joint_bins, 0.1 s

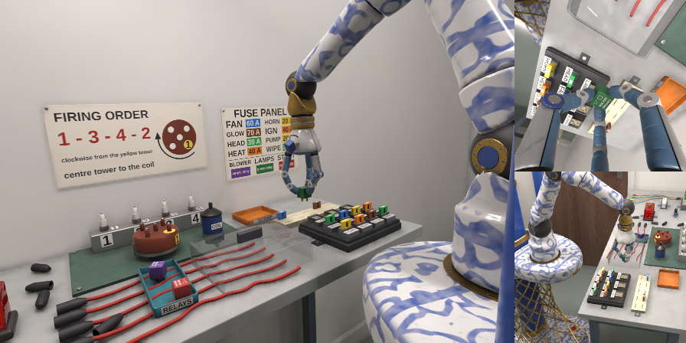R joints 6 21 29 109 -12 54 11, 459 130 129, -1 0 -100, 95 31 -1, 23, tips 0 -17 145, 20 11 146, -17 9 146. Torso joints 542. Base. Camera -212 417 304, 96 -24 -17, -25 -97 -6

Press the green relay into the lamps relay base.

130 132 125 129 126 124 125 15 128 128 128 128 128 128 128 128 128 128 128 128 128
